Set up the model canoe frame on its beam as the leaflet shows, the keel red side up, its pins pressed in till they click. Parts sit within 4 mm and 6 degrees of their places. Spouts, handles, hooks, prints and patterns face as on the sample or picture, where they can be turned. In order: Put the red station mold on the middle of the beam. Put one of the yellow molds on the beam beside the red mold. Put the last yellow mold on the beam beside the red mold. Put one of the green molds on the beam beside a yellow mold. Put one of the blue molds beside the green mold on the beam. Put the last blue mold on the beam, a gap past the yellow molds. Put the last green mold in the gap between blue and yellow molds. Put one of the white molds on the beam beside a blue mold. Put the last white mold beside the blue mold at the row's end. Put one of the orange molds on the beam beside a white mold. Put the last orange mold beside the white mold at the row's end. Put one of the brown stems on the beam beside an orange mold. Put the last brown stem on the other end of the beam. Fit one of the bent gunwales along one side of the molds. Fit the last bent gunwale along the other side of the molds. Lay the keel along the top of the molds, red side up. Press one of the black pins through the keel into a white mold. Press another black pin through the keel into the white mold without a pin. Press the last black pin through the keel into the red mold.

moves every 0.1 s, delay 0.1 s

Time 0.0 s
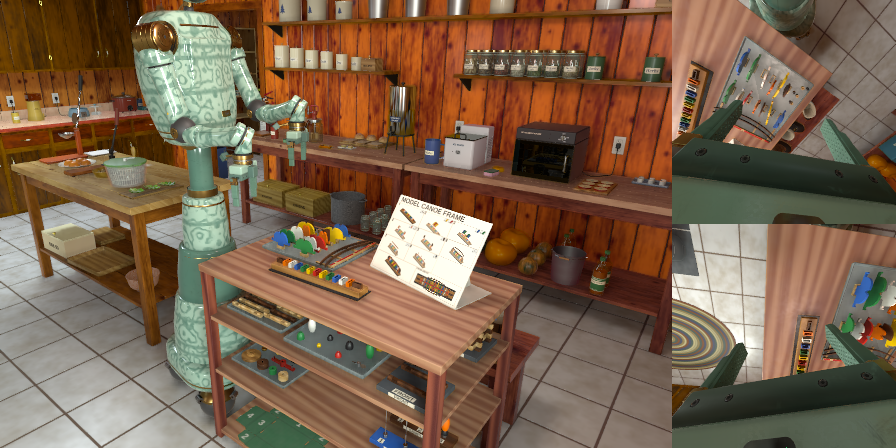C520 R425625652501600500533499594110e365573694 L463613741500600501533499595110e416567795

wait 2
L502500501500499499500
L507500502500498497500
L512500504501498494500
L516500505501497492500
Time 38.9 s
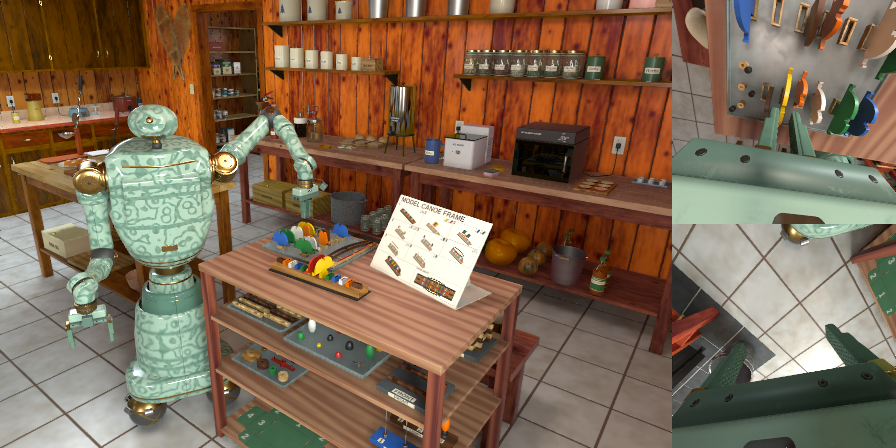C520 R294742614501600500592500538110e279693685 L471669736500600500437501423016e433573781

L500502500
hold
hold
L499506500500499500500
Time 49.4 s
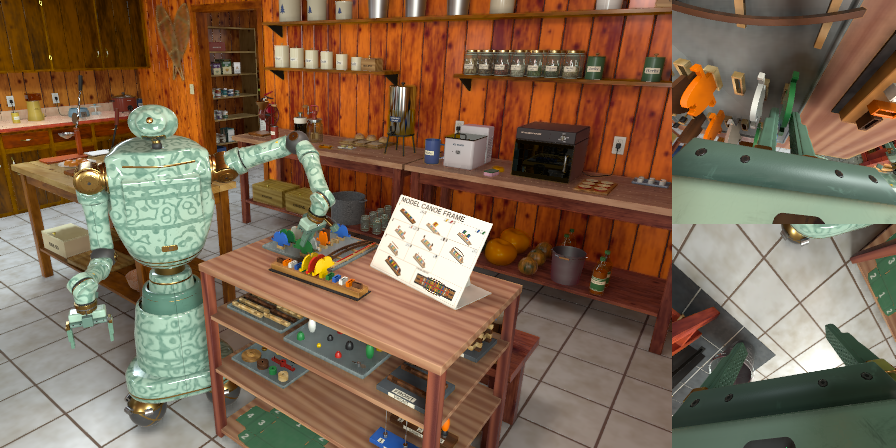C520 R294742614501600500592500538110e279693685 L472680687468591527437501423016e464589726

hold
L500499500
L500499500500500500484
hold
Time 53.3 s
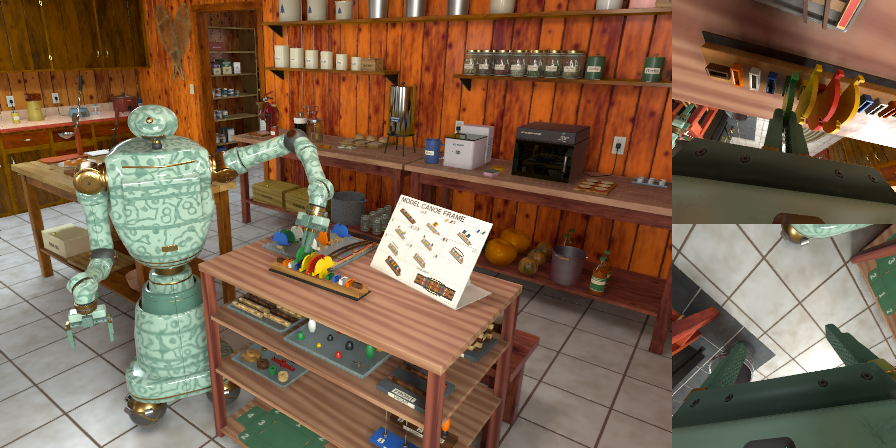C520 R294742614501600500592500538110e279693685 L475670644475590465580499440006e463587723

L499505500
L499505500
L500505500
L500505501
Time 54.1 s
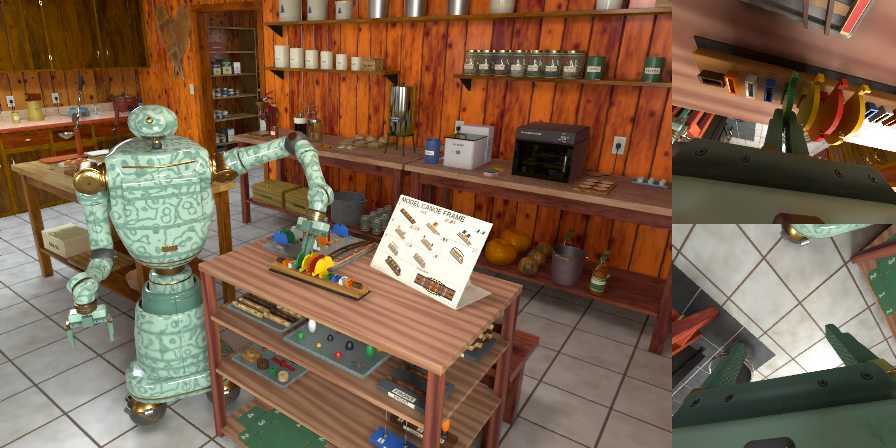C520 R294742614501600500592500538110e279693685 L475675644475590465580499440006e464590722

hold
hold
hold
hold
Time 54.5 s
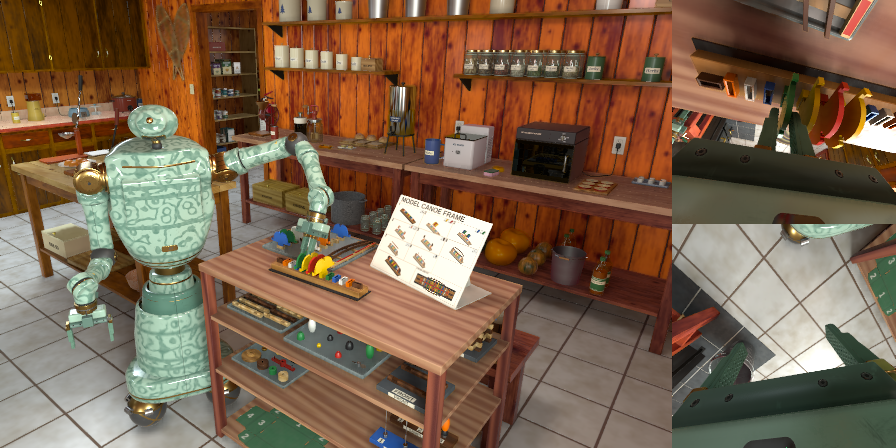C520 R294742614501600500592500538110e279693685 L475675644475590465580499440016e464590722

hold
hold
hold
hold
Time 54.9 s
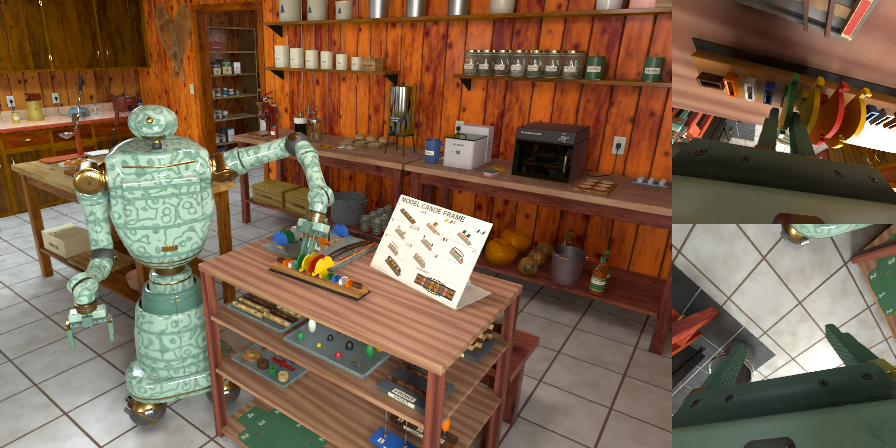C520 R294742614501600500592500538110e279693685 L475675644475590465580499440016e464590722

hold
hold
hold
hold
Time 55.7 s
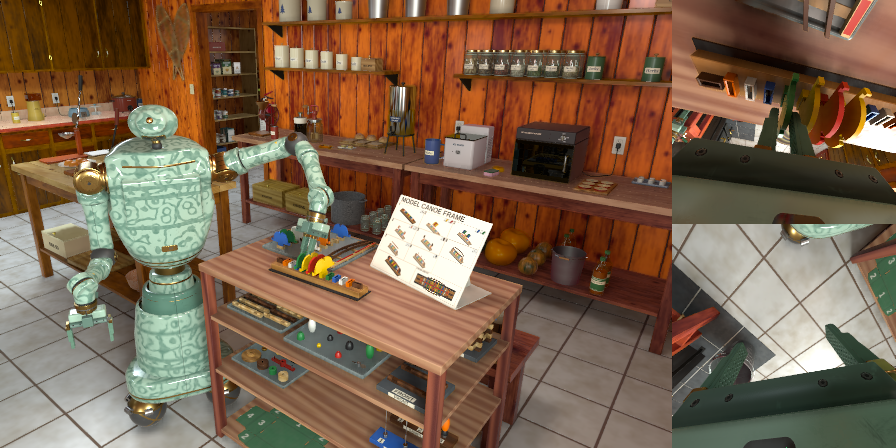C520 R294742614501600500592500538110e279693685 L475675644475590465580499440016e464590722

L500478503
L505472513502497499500
L511472525503493498500
L515477535506486497500
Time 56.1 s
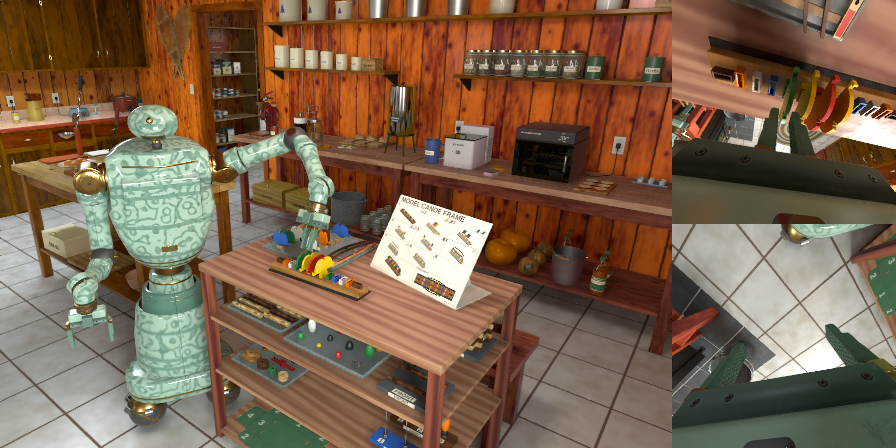C520 R294743614501600500592499538110e279693685 L476666648478591465582499443016e463585725

L518485542510479495500e488476524
L519492545513475495500e485474515
L519497545514474496500
L519501546515474497500
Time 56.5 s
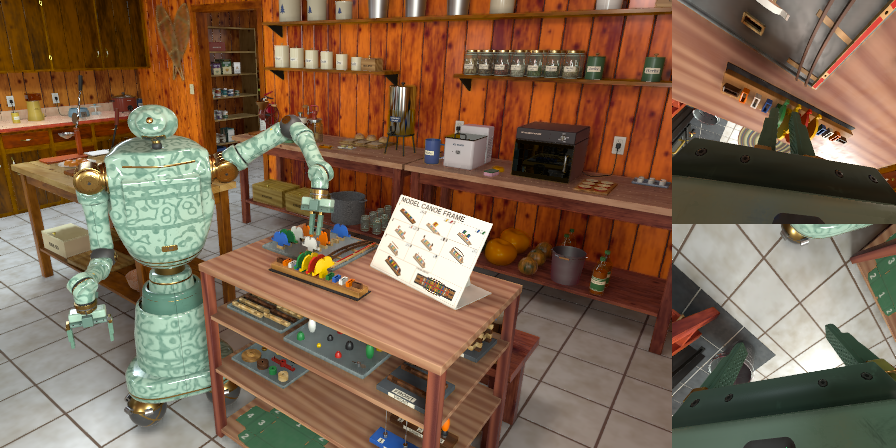C520 R294742614501600500592499538110e279693685 L484660666493596474596499472016e458575736

L519503546515474498500
L518503547514473500500
L517503547514473501500
L517503546515474502500
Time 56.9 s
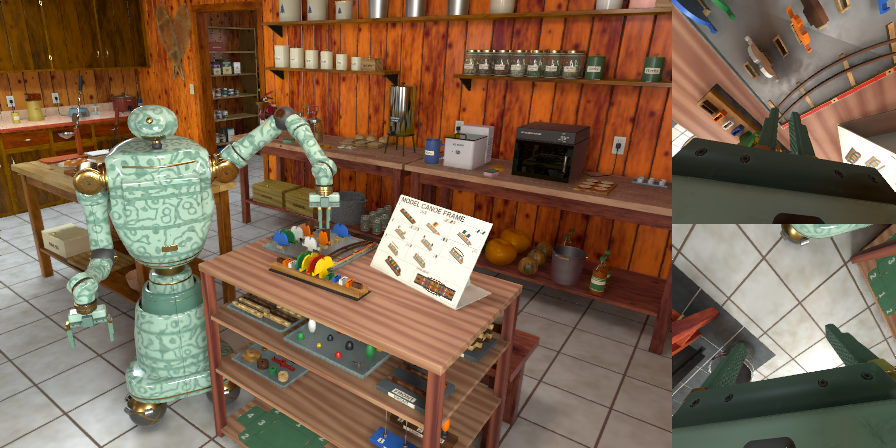C520 R294742614501600500592500538110e279693685 L493662688501600495599500516016e451566734

L516504546515474504500
L515503546514473505500
L514503546513473506500
L514502546512474507500
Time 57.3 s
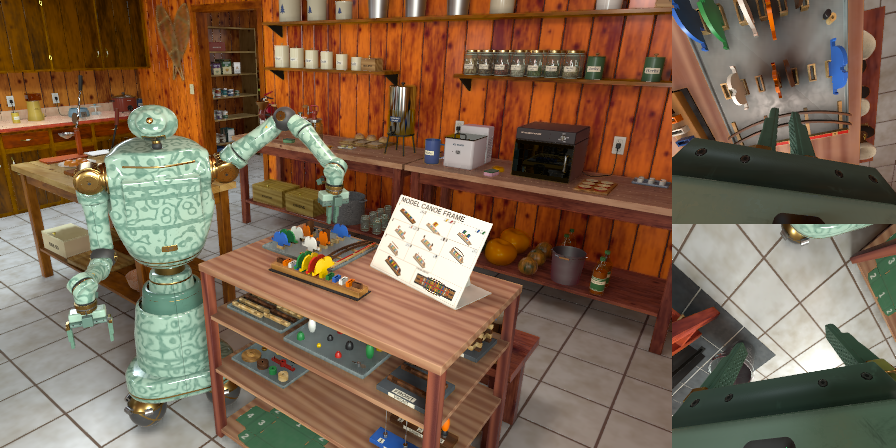C520 R294742614501600500592500538110e279693685 L499663706493599513587500549016e452567731

L514502544511475508500
L513504542508480507500
L512507538505486505500
L509508528503492502500
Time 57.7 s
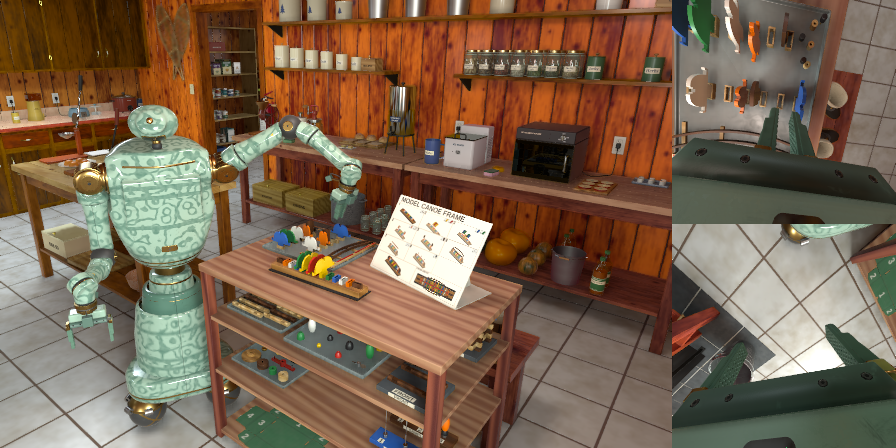C520 R294742614501600500592500538110e279693685 L506665726475595520565501576016e459577731

L506509517
L502508507501500500500
L501506502
L500503500
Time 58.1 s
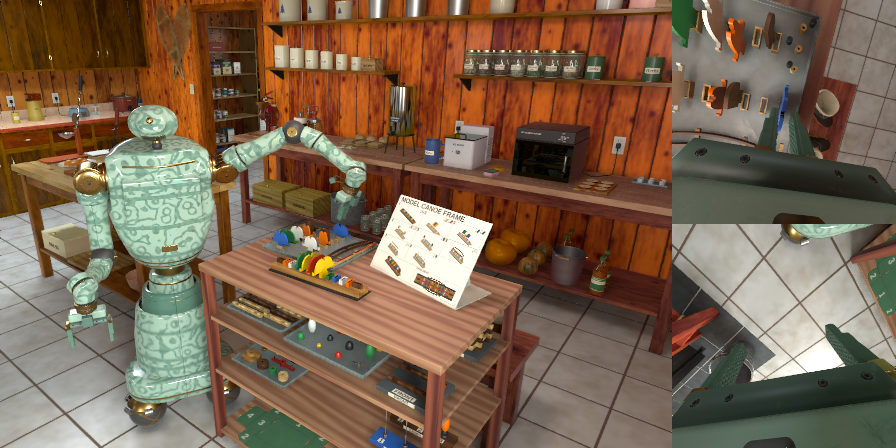C520 R294742614501600500592500538110e279693685 L507669731474594521563500578016e460581732

hold
L499500500
L500500500
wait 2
L500507500
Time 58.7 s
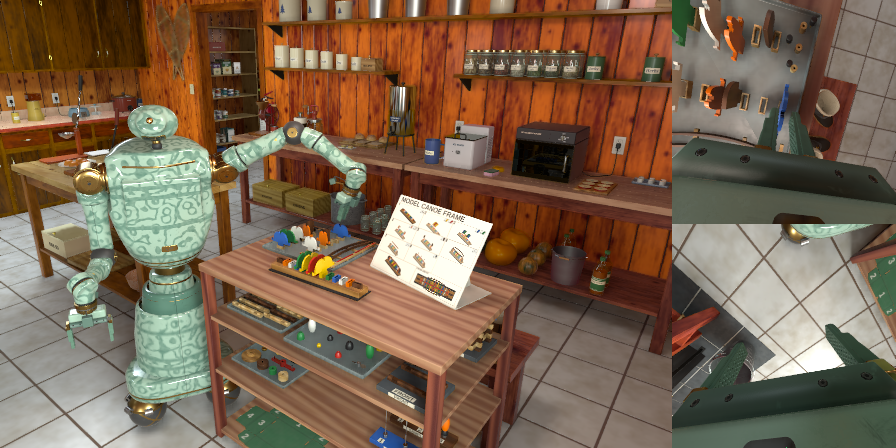C520 R294742614501600500592500538110e279693685 L507669731474594521563500578016e461581732

L500515500
L500519501499501500500
L500519501
L500515500
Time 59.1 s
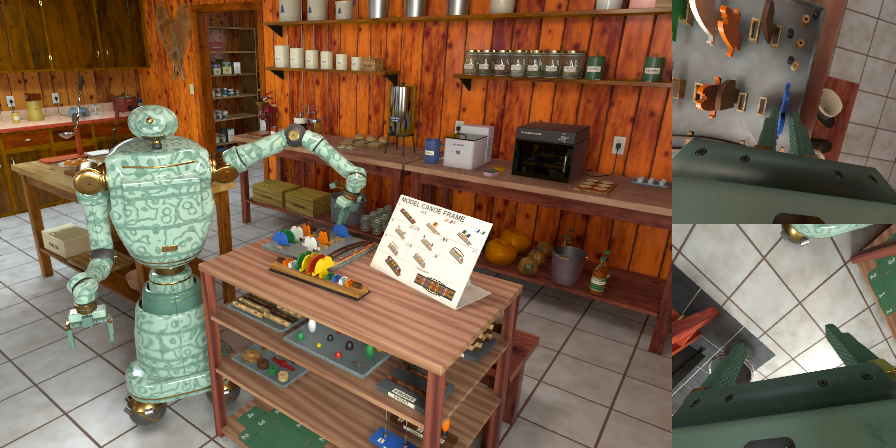C520 R294742614501600500592500538110e279693685 L508675731474594521563500577016e462584732

L500510500
L500506500
hold
L500501500
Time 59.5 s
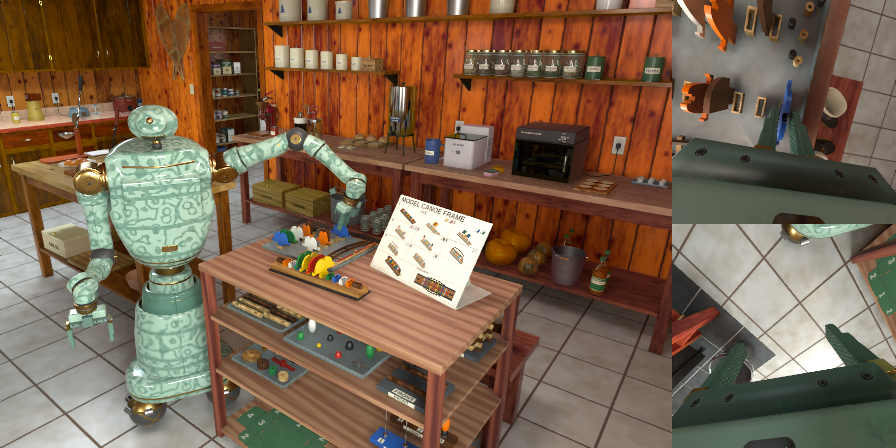C520 R294742614501600500592500538110e279693685 L508680731474594521564500577016e463587732

L500500500500500500484
hold
hold
hold
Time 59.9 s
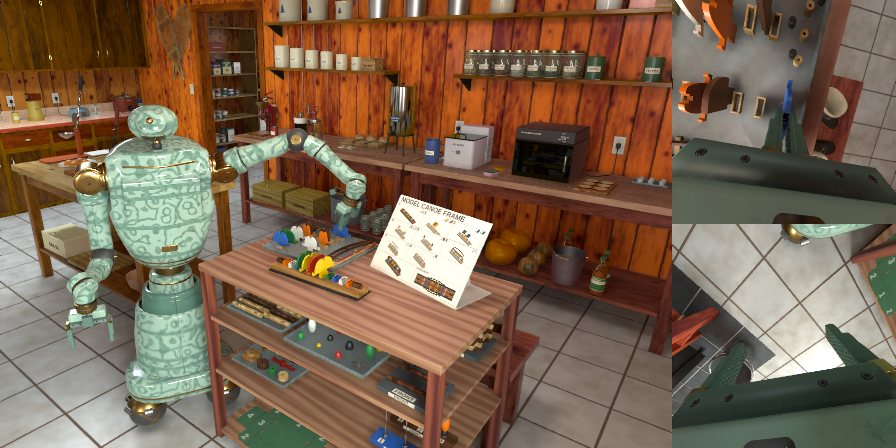C520 R294742614501600500592500538110e279693685 L508680731474594521564500577006e464588732

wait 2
L499491500
L498481500
L493474500
L487470500e488474505
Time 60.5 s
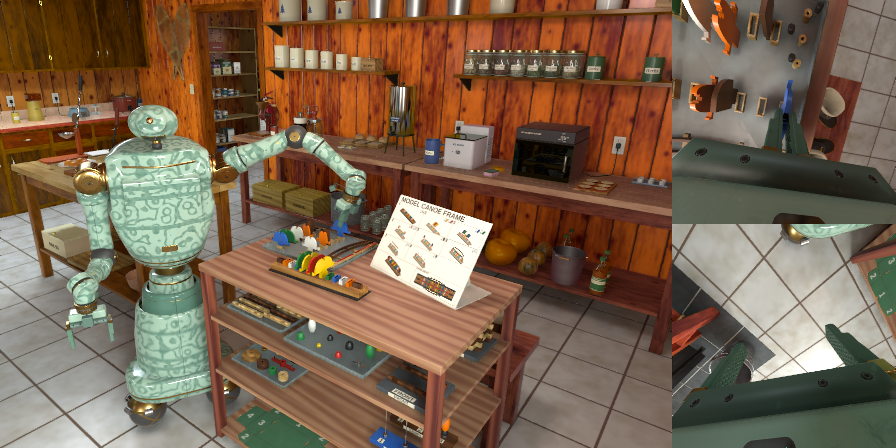C520 R294742614501600500592500538110e279693685 L507675731474594521564500577006e462585732

L483469500
L481473501
L484483501
L488493500
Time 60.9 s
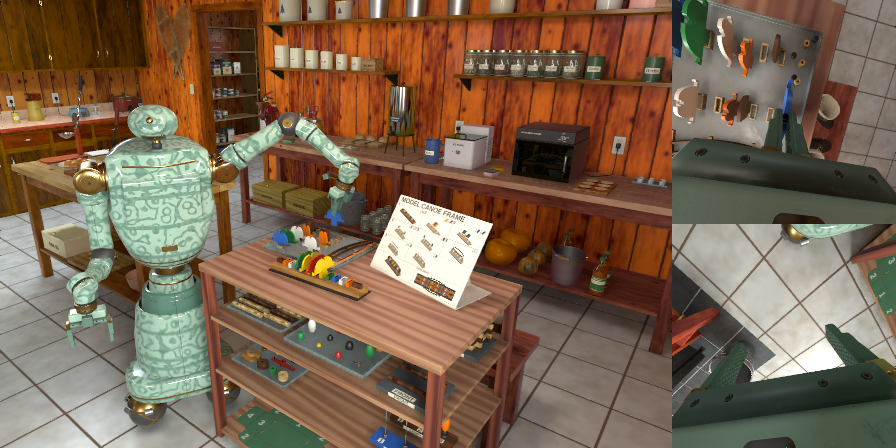C520 R294742614501600500592500538110e279693685 L500663731475595521564500577006e456573734

L494499500
hold
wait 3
L500500500
hold
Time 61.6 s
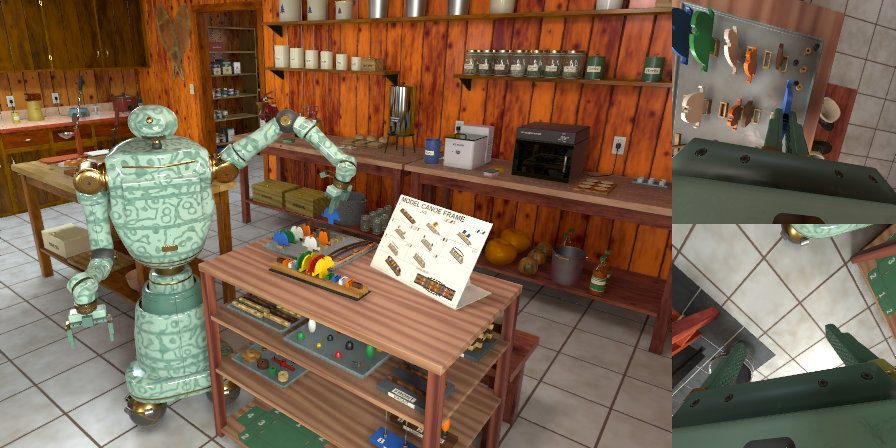C520 R294742614501600500592500538110e279693685 L498663731474594521564500577006e454570735

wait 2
B500499502
B501497506
B503494512
B505490519
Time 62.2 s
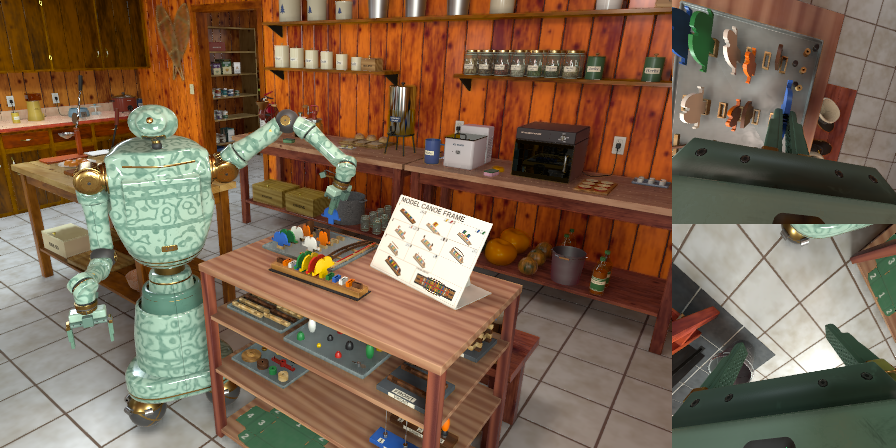C520 R294742613501600500592500540110e279693684 L497663732474594521563500578006e453570736

B506486527
B507483533
B509481539
B511478545
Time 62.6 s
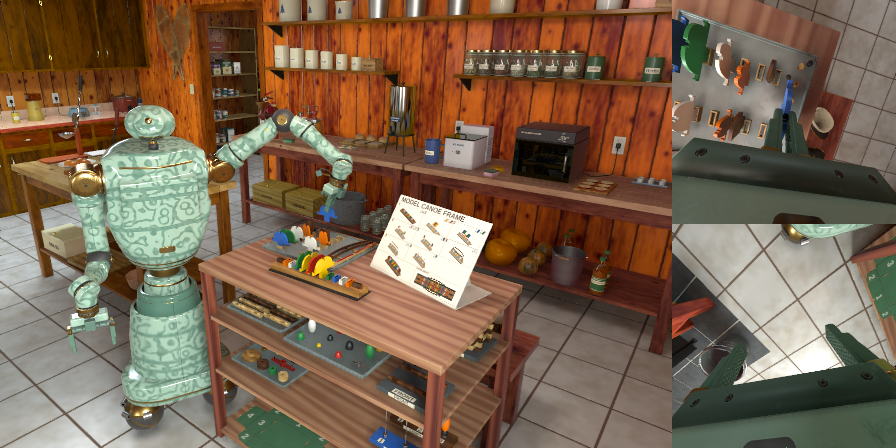C520 R299742607501600500589500546110e278693677 L492663740473594519557500582006e449570741

B512475551
B513472556
B515470561
B516467566
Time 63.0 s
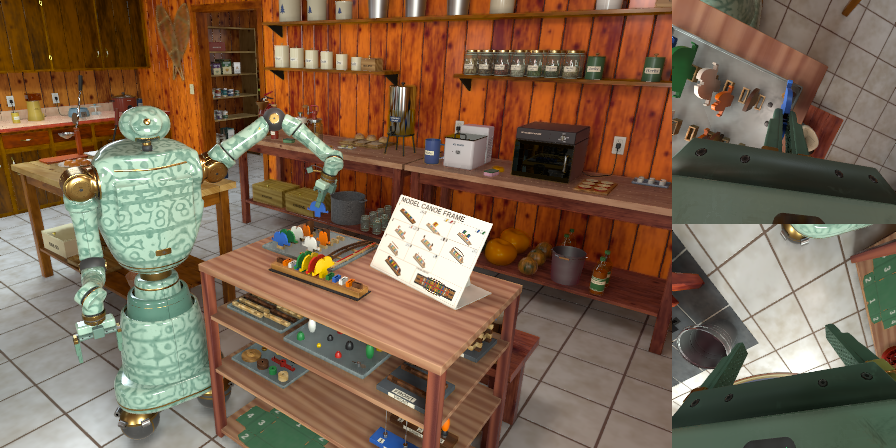C520 R310742595501600500581500559110e279693661 L481663756470594514544500590006e438570750

B517465569
B518464573
B519463576
B519461579
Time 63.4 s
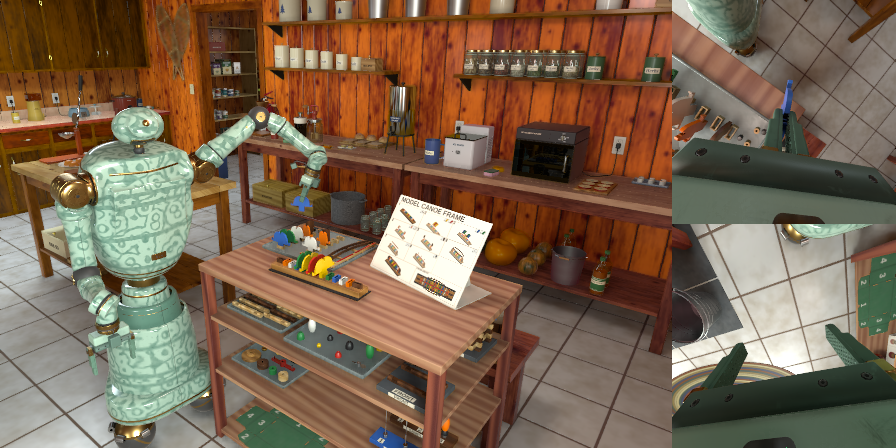C520 R331742580501600500564500577110e286693634 L459662778468594507521500598006e416570762

B520460581
B521459583
B521459583
B521459584
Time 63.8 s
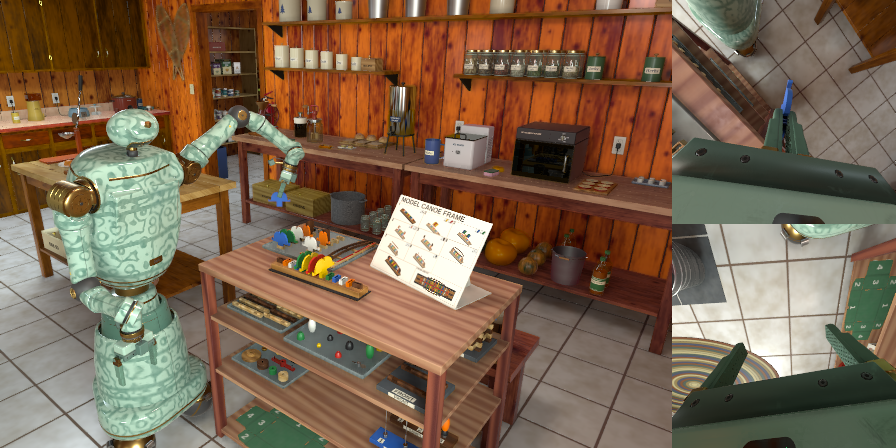C520 R352742572501600500546500589110e295693617 L434662792467594499499500600006e398570767

B521459584
B521459583
B521460581
B520461580
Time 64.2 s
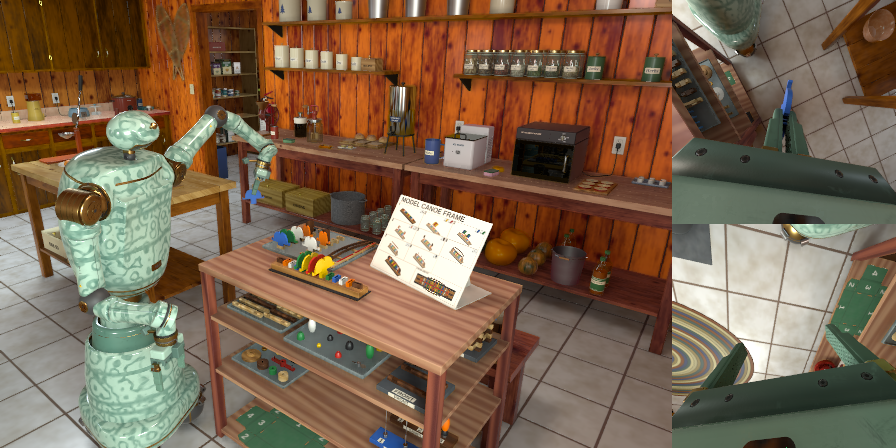C520 R382742567501600500519500598110e317693592 L399662802468594490471500596006e368570768

B519461579
B518463575
B518465572
B517467568
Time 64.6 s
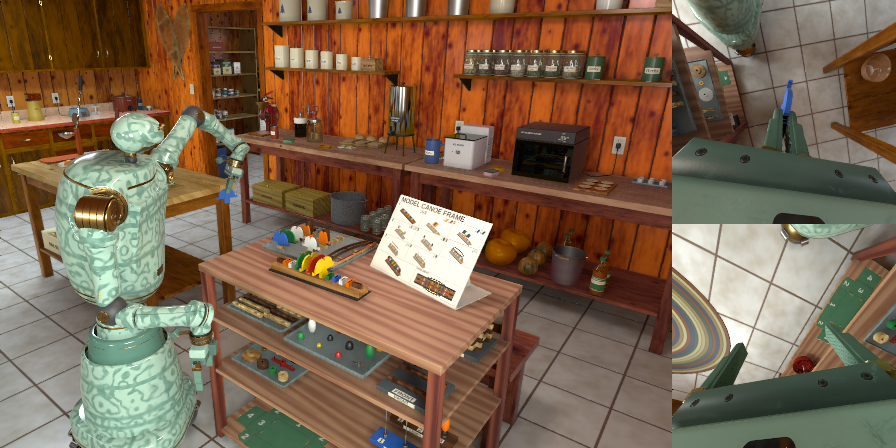C520 R407742570500600501496499600110e338693580 L368662802472594483449500586006e347570762

B516468564
B514470559
B512473553
B511476548
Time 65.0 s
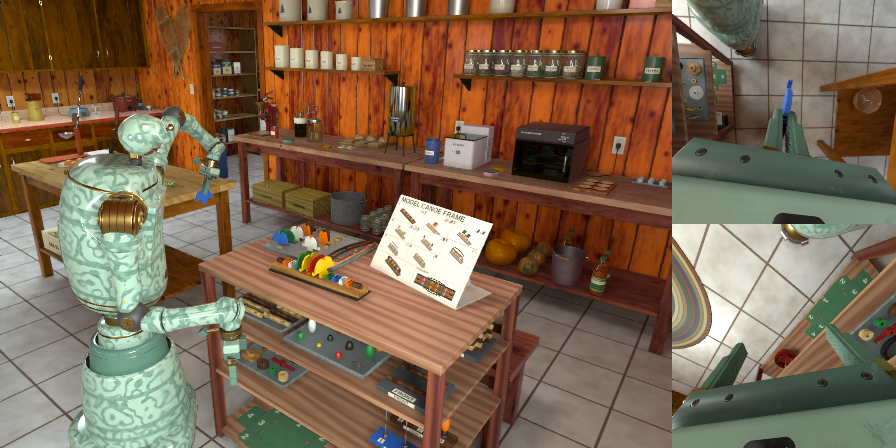C520 R425742576500600501479500598110e352693574 L347663798475594478436500576006e335570756

B510479543
B509482537
B507485530
B505488523
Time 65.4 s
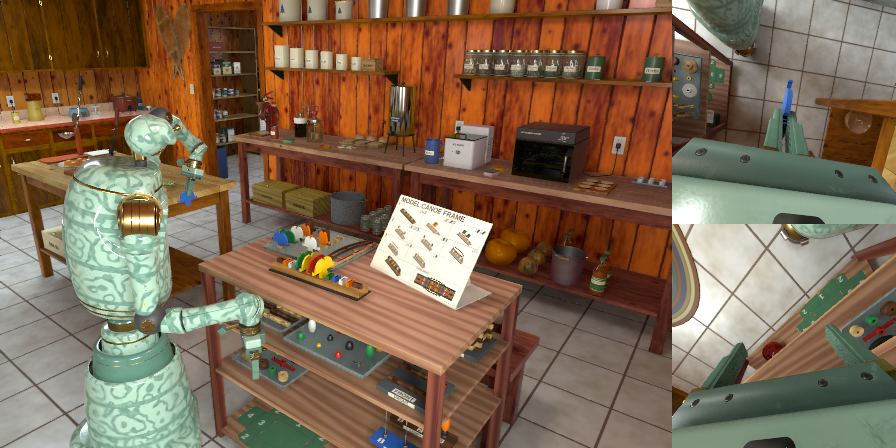C520 R438742584500600501465500594110e367693571 L329663792478594475425500566006e323570748

B504491517
B502495510
B501497504
B503494497
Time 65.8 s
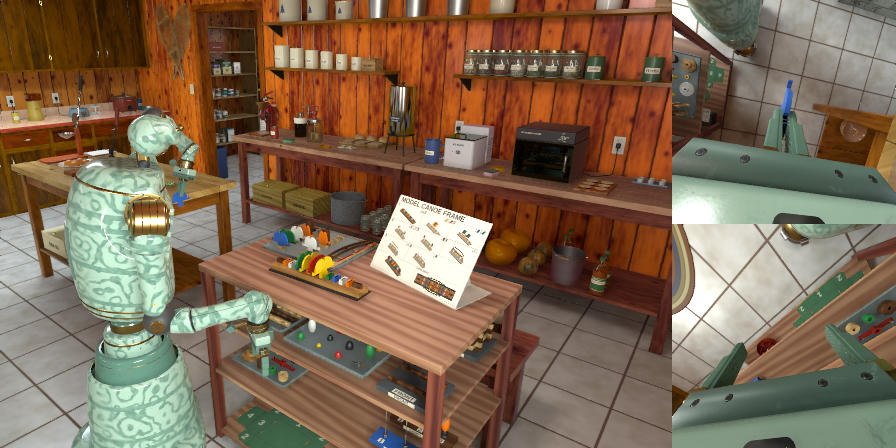C520 R442743586500600501461500592110e371693570 L324663789479594474422500563006e320570746

B508487491
B513478485
B517469480
B520462475
